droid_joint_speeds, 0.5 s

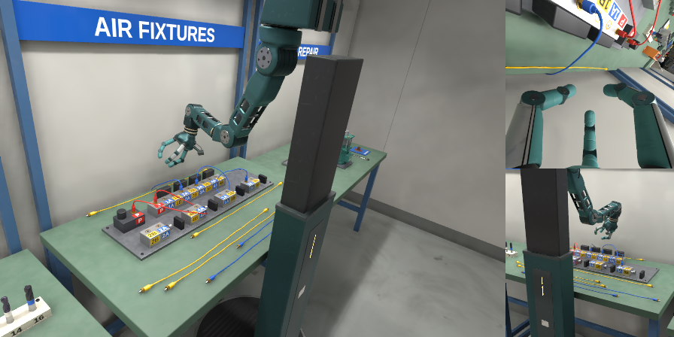R joints 10 22 81 9 -100 -89, 526 52 161, 15 74 -65, 8 65 76, 50, tips 0 -33 152, 29 17 153, -29 17 153. Torso joints 832. Base. Camera -462 875 730, 50 -76 -41, -80 -59 12

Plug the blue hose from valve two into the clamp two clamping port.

[0.04, 0.03, -0.40, 0.01, 0.34, -0.05, 0.66, 0.000, 0.000, 0.000, 0.000, 0.000, 0.000, 0.000, 0.000, 0.000, 0.000, 0.000, 0.000, 0.000]
